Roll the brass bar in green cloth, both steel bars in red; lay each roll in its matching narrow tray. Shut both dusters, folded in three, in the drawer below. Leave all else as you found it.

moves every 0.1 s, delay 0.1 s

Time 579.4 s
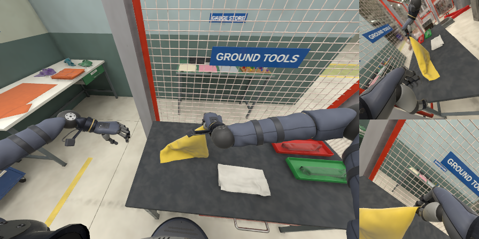C546 R531610348501593537503463593000t514549623i523554627m503545624r488547622l472549609e605547294 L425624336517599504404517476040t515481625i521426626m504426625r487425621l473423609e365570258 E505545

hold
hold
hold
hold
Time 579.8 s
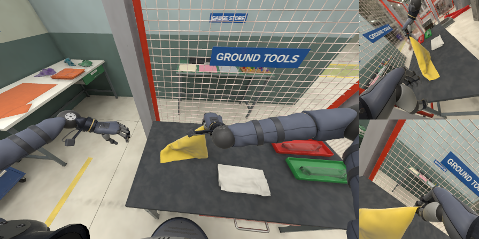C546 R531610348501593537503463593000t514549623i523554627m503545624r488547622l472549609e605547294 L425624336517599504404517476040t515481625i521426626m504426625r487425621l473423609e366570258 E505545

hold
hold
hold
hold
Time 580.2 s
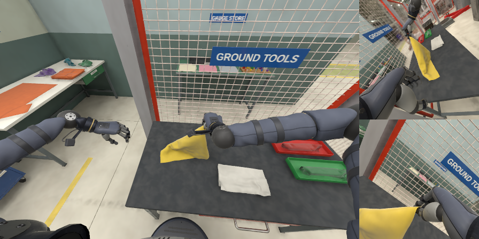C546 R531610348501593537503463593000t514549623i523554627m503545624r488547622l472549609e605547294 L425624336517599504404517476040t515481625i521426626m504426625r487425621l473423609e366570258 E505545

hold
hold
hold
hold
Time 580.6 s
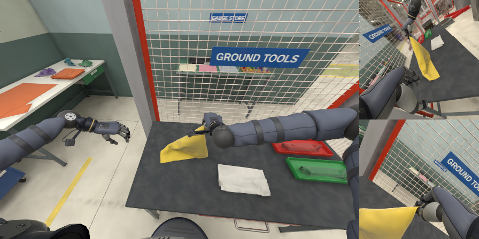C546 R531610348501593537503463593000t514549623i523554627m503545624r488547622l472549609e605547294 L425624336517599504404517476040t515481625i521426626m504426625r487425621l473423609e365570258 E505545

hold
hold
hold
hold
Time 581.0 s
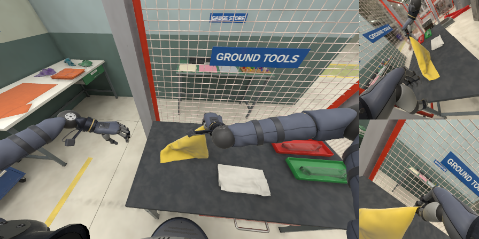C546 R531610348501593537503463593000t514549623i523554627m503545624r488547622l472549609e605547294 L425624336517599504404517476040t515481625i521426626m504426625r487425621l473423609e366570258 E505545

hold
hold
hold
hold
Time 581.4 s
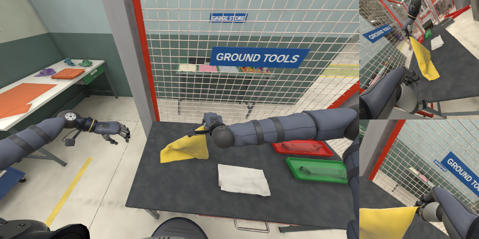C546 R531610348501593537503463593000t514549623i523554627m503545624r488547622l472549609e605547294 L425624336517599504404517476040t515481625i521426626m504426625r487425621l473423609e366570258 E505545

hold
hold
hold
hold
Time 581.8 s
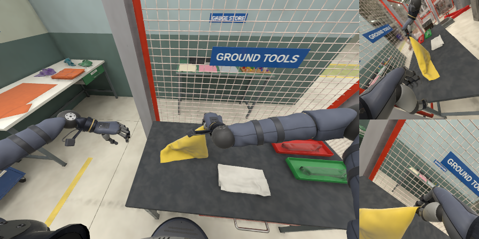C546 R531610348501593537503463593000t514549623i523554627m503545624r488547622l472549609e605547294 L425624336517599504404517476040t515481625i521426626m504426625r487425621l473423609e366570258 E505545

hold
hold
hold
hold
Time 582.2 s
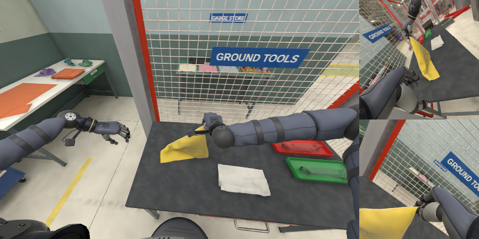C546 R531610348501593537503463593000t514549623i523554627m503545624r488547622l472549609e605547294 L425624336517599504404517476040t515481625i521426626m504426625r487425621l473423609e366570258 E505545

hold
hold
hold
hold
R506500499
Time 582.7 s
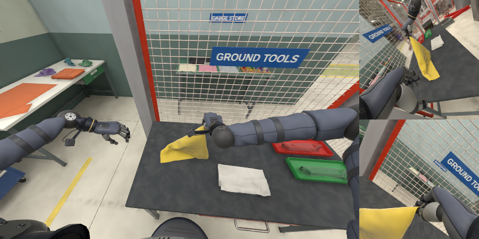C546 R531610348501593537503463593000t514549623i523554627m503545624r488547622l472549609e605547294 L425624336517599504404517476040t515481625i521426626m504426625r487425621l473423609e366570258 E505545

R512500498500501500500
R517501498
R520501498500501500500
R521502497500502500500e515497487
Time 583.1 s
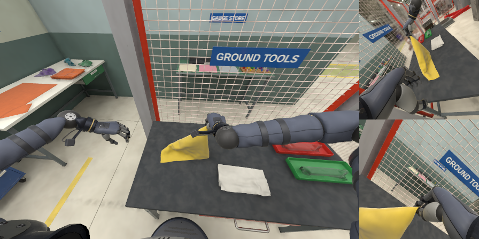C546 R537611348501593537504463593000t514549623i523554627m503545624r488547622l472549609e611547290 L425624336517599504404517476040t515481625i521426626m504426625r487425621l473423609e366570258 E505545

R521502497
R520502498500502500500
R520502498
R521502497500502500500
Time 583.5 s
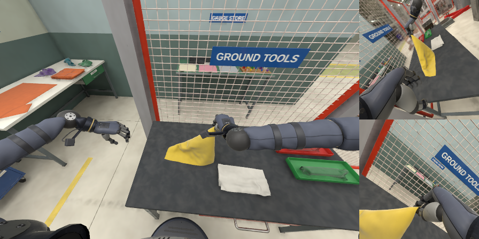C546 R546612347503593537507463593000t514549623i523554627m503545624r488547622l472549609e617547283 L425624336517599504404517476040t515481625i521426626m504426625r487425621l473423609e366570258 E505545

R521503497500503500500e512501486
R520504498e510500487
R519503498500502500500e511500486
R516503498500502500500e509502488
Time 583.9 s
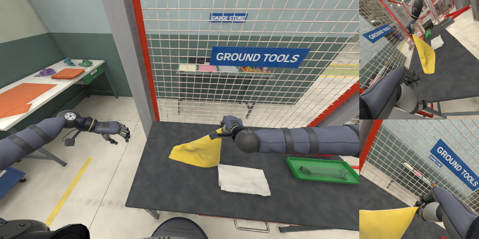C546 R554613346504593537509463592000t514549623i523554627m503545624r488547622l472549609e621547279 L425624336517599504404517476040t515481625i521426626m504426625r487425621l473423609e365570258 E505545

R512503498e505500492
R507502499500501500500e504500495
R502500500
hold
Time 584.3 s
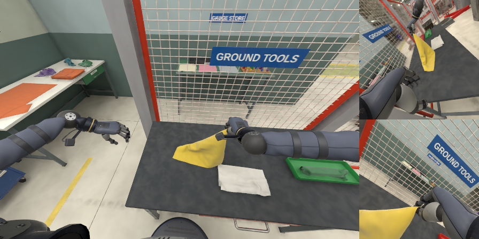C546 R560614345504593537511463592000t514549623i523554627m503545624r488547622l472549609e624548275 L425624336517599504404517476040t515481625i521426626m504426625r487425621l473423609e365570258 E505545

hold
hold
hold
hold
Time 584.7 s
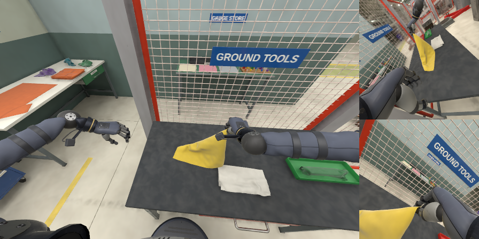C546 R560614345505593537511463592000t514549623i523554627m503545624r488547622l472549609e624548275 L425624336517599504404517476040t515481625i521426626m504426625r487425621l473423609e366570258 E505545

hold
hold
hold
hold
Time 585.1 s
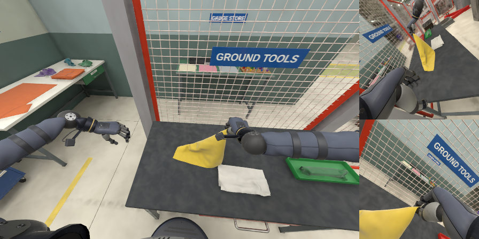C546 R559614345505593537511463592000t514549623i523554627m503545624r488547622l472549609e624548275 L425624336517599504404517476040t515481625i521426626m504426625r487425621l473423609e365570258 E505545

hold
hold
hold
hold
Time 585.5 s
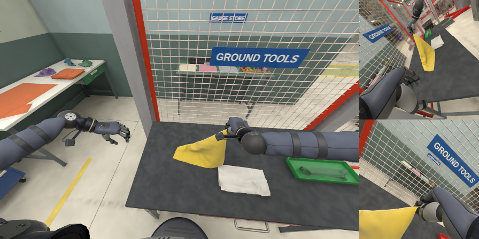C546 R559614345504593537511463592000t514549623i523554627m503545624r488547622l472549609e624548275 L425624336517599504404517476040t515481625i521426626m504426625r487425621l473423609e365570258 E505545

hold
hold
hold
hold
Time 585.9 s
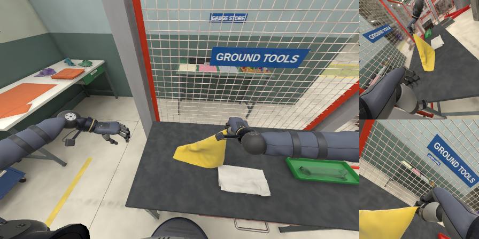C546 R559614345504593537511463592000t514549623i523554627m503545624r488547622l472549609e624548275 L425624336517599504404517476040t515481625i521426626m504426625r487425621l473423609e366570258 E505545

hold
hold
hold
hold
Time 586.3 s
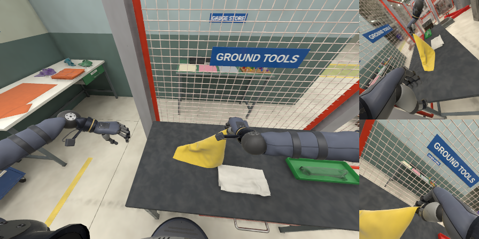C546 R559614345504593537511463592000t514549623i523554627m503545624r488547622l472549609e624548275 L425624336517599504404517476040t515481625i521426626m504426625r487425621l473423609e365570258 E505545

hold
hold
hold
hold
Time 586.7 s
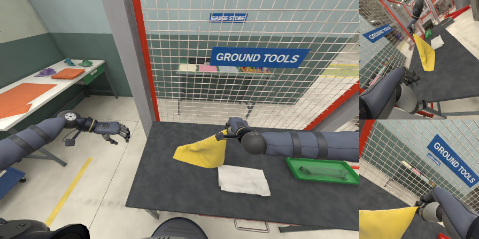C546 R559614345504593537511463592000t514549623i523554627m503545624r488547622l472549609e624548275 L425624336517599504404517476040t515481625i521426626m504426625r487425621l473423609e365570258 E505545

hold
hold
hold
hold
hold
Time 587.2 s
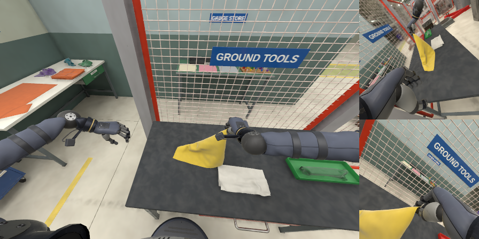C546 R559614345505593537511463592000t514549623i523554627m503545624r488547622l472549609e624548275 L425624336517599504404517476040t515481625i521426626m504426625r487425621l473423609e365570258 E505545

hold
hold
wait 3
L511504503499496500500t500508500i500492500m500492500r500492500l500495500
L524509507499492501500t500515500i500485500m500485500r500485500l500488500
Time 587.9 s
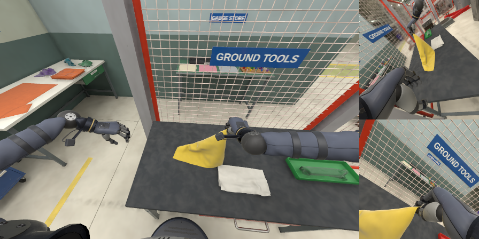C546 R559614345505593537511463592000t514549623i523554627m503545624r488547622l472549609e624548275 L427625336516599504405517474042t515482625i521424626m504424625r487424621l473422609e366571259 E505545

L533514509500489501500
L538517510499486501500
L540517511499485502500r500498500
L539517511500486502500l500499500
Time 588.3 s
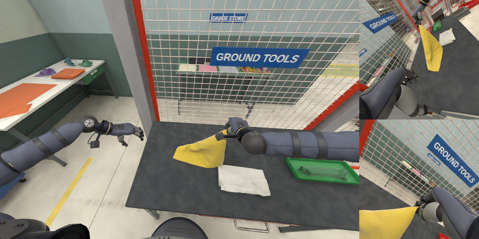C546 R559614345505593537511463592000t514549623i523554627m503545624r488547622l472549609e624548275 L442632341513599505412514455069t515495625i521411626m504411625r487410621l473411609e370580265 E505545

L539518510500486501500
L539519510500485501500l500499500
L539520510500485502500l500498499
L539520510499485502500
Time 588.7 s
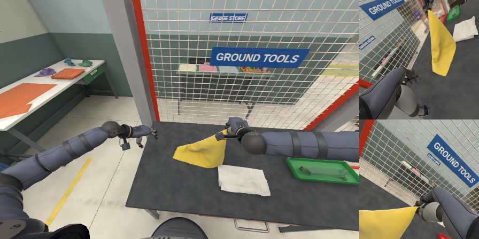C546 R559614345505593537511463592000t514549623i523554627m503545624r488547622l472549609e624548275 L458640345510599507422512439070t515496624i521411626m504411625r487410622l472410609e377588270 E505545

L539521510499485502500
L539521509499485502500
L539521509498484502500
L540522509497484502500
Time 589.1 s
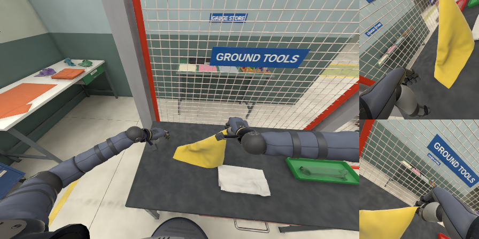C546 R559614345505593537511463592000t514549623i523554627m503545624r488547622l472549609e624548275 L477650350506600506440508420070t515496624i521411626m504411625r487410622l473412609e396606279 E505545

L540523509497484503500
L537525508498484503500
L532527507498485502500
L527530505498487502500
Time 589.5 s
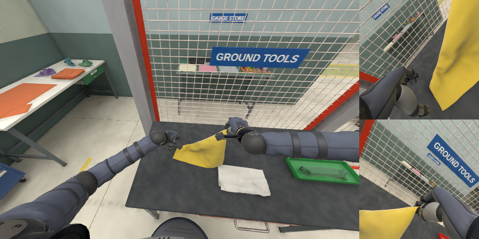C546 R559614345505593537511463592000t514549623i523554627m503545624r488547622l472549609e623548275 L493661354502600502460503408070t515496624i521411626m504411625r487410622l473412609e418616282 E505545

L519529503498491502500
L511524501499495501500
L504514501
L500505500
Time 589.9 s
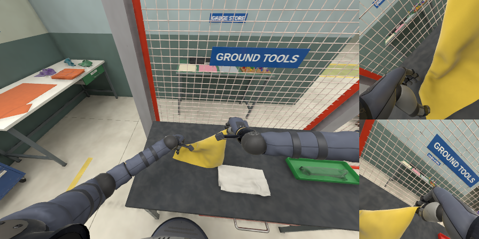C546 R559614345504593537511463592000t514549623i523554627m503545624r488547622l472549609e623548275 L499670355500600500469500405070t515496624i521411626m504411625r487410622l473412609e428620282 E505545

hold
hold
L501504500
L501508501e501500502
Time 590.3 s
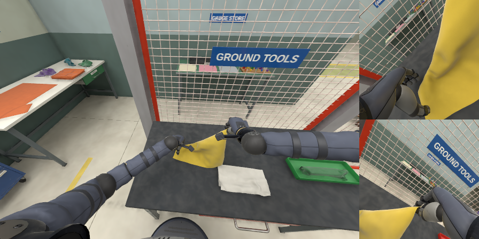C546 R559614345504593537511463592000t514549623i523554627m503545624r488547622l472549609e624548275 L500671355500600501469501405070t515496624i521411626m504411625r487410622l473412609e428620282 E505545

L500510501
L499511501
L500510501
L500508501
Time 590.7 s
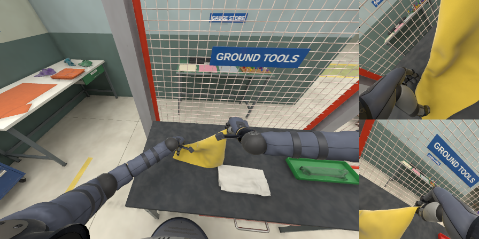C546 R559614345505593537511463592000t514549623i523554627m503545624r488547622l472549609e624548275 L500676356500600500469501405070t515496624i521411626m504411625r487410622l473412609e429620282 E505545

hold
hold
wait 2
Lt501499500m500501500r500501500l499498500
Lt501495500i500504500m500505500r500505500l499502500
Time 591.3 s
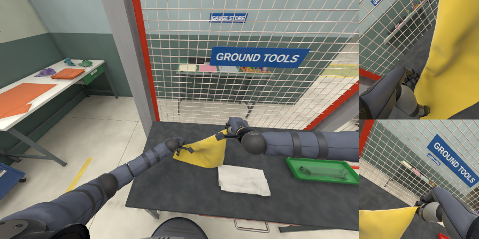C546 R559614345504593537511463592000t514549623i523554627m503545624r488547622l472549609e624548275 L500676356500600500469500405070t514496624i521411626m504411625r487410622l473411609e429620282 E505545

hold
Li500504500m500505500r500505500l500504500
L500501500t500495500i500504500m500505500r500505500l500504500
Lt500495500i500504500m500505500r500505500l500504500
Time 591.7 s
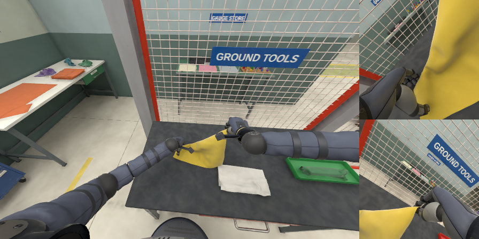C546 R559614345504593537511463592000t514549623i523554627m503545624r488547622l472549609e624548275 L500676356500600500469500405063t515493624i521415626m504416625r487415622l472415609e429620282 E505545

Lt500495500i500504500m500505500r500505500l500504500
Lt500495500i500505500m500505500r500505500l500504500
Lt500495500i500505500m500505500r500505500l500504500
Lt500495500i500505500m500505500r500505500l500504500
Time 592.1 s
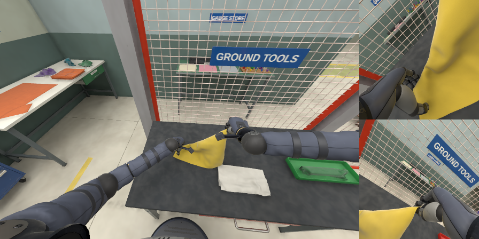C546 R559614345504593537511463592000t514549623i523554627m503545624r488547622l472549609e624548275 L500676356500600500469500405052t514489624i521421626m504423625r487423622l472421609e429620282 E505545

Lt501495500i500505500m500505500r500505500l500504500
Lt501495500i500506500m500505500r500505500l500504500
Lt501495500i500506500m500505500r500505500l500504500
Lt500495500i500506500m500505500r500505500l500504500
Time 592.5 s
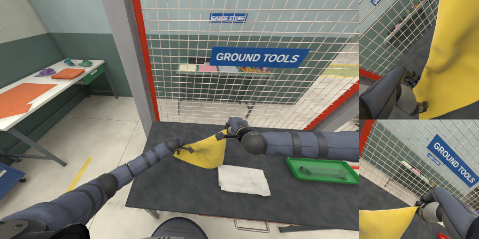C546 R559614345504593537511463592000t514549623i523554627m503545624r488547622l472549609e624548275 L500676356500600500469500405043t515485624i521427626m504429625r487428622l472425609e429620282 E505545

Lt500495500i500506500m500505500r500505500l500505500
Lt500495500i500506500m500505500r500505500l500505500
Lt500495500i500506500m500505500r500505500l500505500
Lt500495500i500506500m500505500r500505500l500505500
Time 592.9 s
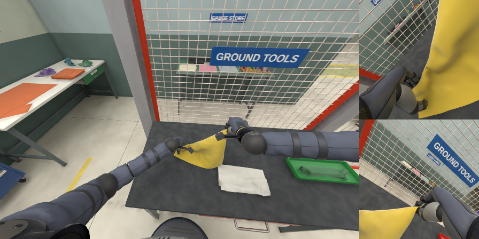C546 R559614345504593537511463592000t514549623i523554627m503545624r488547622l472549609e624548275 L500676356500600500469500405031t515481624i521435626m504435625r487435622l472432609e429620282 E505545

Lt500494500i500506500m500505500r500505500l500506500
Lt500494500i500507500m500505500r500505500l500506500
Lt500494500i500507500m500505500r500505500l500506500
Lt500494500i500507499m500505500r500505500l501506500
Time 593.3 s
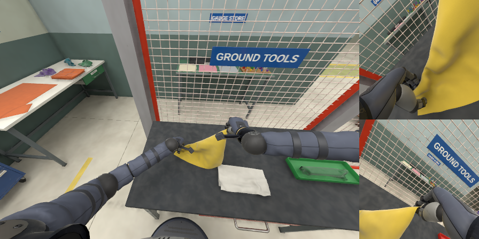C546 R559614345504593537511463592000t514549623i523554627m503545624r488547622l472549609e624548275 L500676356500600500469500405020t515476624i521441626m504441625r487440622l472438610e429620282 E505545

Lt500494500i500507499m500505500r500505500l501506500
Lt500494500i500506499m500505500r500505500l500506500
Lt500493500i500505500m500505500r500505500l500506500
Lt500493500i500504499m500505500r500505500l500506500
